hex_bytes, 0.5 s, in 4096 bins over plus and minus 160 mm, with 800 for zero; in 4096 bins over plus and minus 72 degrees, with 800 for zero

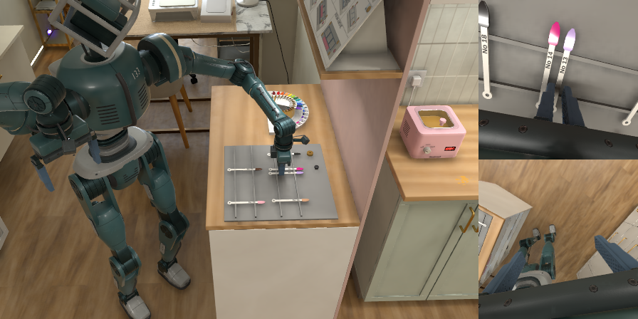R -381 685 707, 0 100 0, -68 0 -73, 110. L 151 1157 1192, 0 100 0, 3 0 -100, 13. Base. Camera 1191, -1 68 73, 100 1 0

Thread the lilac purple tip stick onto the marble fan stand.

8008008008008008000007FF80084B800800800E1E800800800
